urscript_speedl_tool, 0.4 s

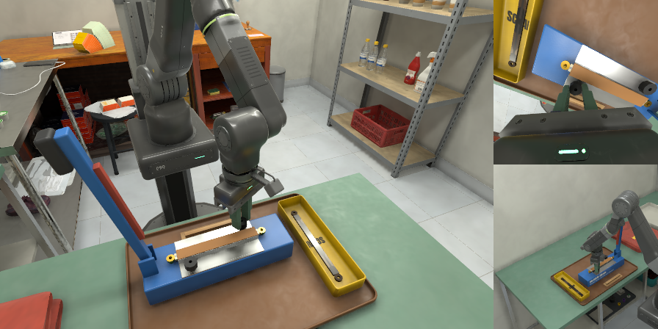R -16 478 440, 0 100 0, -62 0 -78, 23. Base. Camera 573, 0 59 80, 100 1 0

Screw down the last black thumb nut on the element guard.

speedl(in_tool([0.000, 0.000, 0.000, 0.00, 0.00, -0.35]), a=5)
rq_move(175)
set_base([0.000, 0.000, 0.000])
